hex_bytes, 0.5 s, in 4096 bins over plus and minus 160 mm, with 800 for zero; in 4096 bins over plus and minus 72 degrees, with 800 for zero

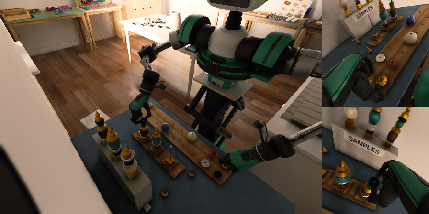R -83 570 547, 15 97 -21, -76 -3 -65, 15, tips 17 26 107, 17 67 108, 7 45 63, -10 43 55, -22 42 50. L 299 650 384, -9 96 26, 98 4 20, 30, tips 16 -16 107, 16 -78 107, 6 -43 74, -10 -40 66, -22 -39 60. Base. Camera 702, 0 66 76, 100 -1 0

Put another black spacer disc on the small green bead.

7DD7FF88A800800800D448047928267F386682B800800800800800800800800800800800800800800800B13800800800800800800800800800800800800800800800800800800
